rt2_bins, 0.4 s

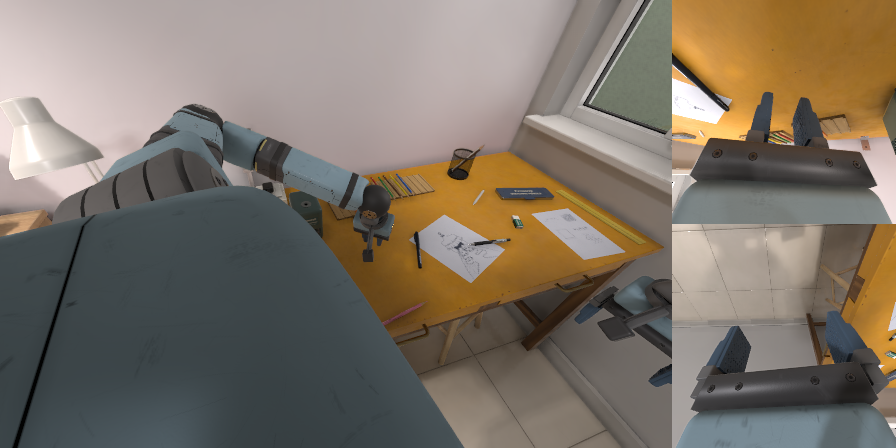R 588 52 183, 0 0 -100, 0 100 0, 94. L 435 518 62, 24 22 -94, -66 75 1, 28. Camera 103 75 602, 32 67 -67, 90 -43 0

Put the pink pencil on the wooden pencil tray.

0 128 128 128 128 128 128 0 110 39 126 128 128 53 179
